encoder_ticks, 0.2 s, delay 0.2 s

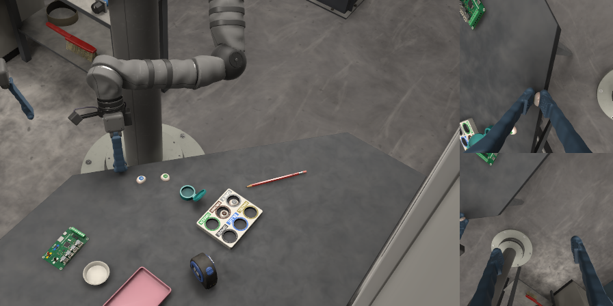R joints 90 57 -85 105 130 -116 76, 510 -307 995, 0 0 -100, 19 -98 0, 124. L joints 48 6 -69 95 67 -125 32, 532 -42 817, 42 6 -90, -89 -14 -43, 9. Camera 1432 63 2048, -60 12 -79, 10 99 7
3070,2700,1078,3245,3524,730,2909,124,2595,2120,1260,3131,2808,621,2415,9

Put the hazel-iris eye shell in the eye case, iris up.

3070,2700,1078,3245,3524,730,2909,124,2612,2120,1266,3126,2801,622,2405,8
